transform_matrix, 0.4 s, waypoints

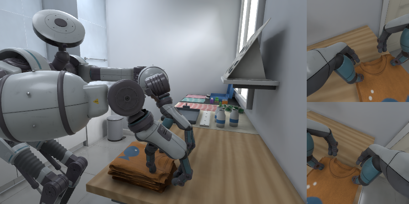R 783 -438 69, -11 28 -95, 98 -14 -15, 50, tips 21 23 153, 30 93 155, 6 93 155. L 797 -305 68, -19 -23 -95, -98 14 16, 50, tips 21 -23 153, 30 -93 155, 6 -93 154. Base. Camera 816 -887 358, -15 97 -19, 99 15 1
right matrix: 0.172 0.979 -0.112 0.783 0.951 -0.136 0.278 -0.438 0.257 -0.154 -0.954 0.069; gripper: 0.050; thumb: 0.021 0.023 0.153; index: 0.030 0.093 0.155; middle: 0.006 0.093 0.155
left matrix: -0.092 -0.978 -0.188 0.797 -0.963 0.135 -0.234 -0.305 0.254 0.159 -0.954 0.068; gripper: 0.050; thumb: 0.021 -0.023 0.153; index: 0.030 -0.093 0.155; middle: 0.006 -0.093 0.154
base: 0.000 0.000 0.000

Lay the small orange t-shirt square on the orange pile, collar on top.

right matrix: 0.172 0.979 -0.111 0.785 0.951 -0.136 0.279 -0.437 0.258 -0.154 -0.954 0.069; gripper: 0.049; thumb: 0.022 0.023 0.153
left matrix: -0.091 -0.978 -0.188 0.798 -0.963 0.135 -0.234 -0.305 0.255 0.160 -0.954 0.068
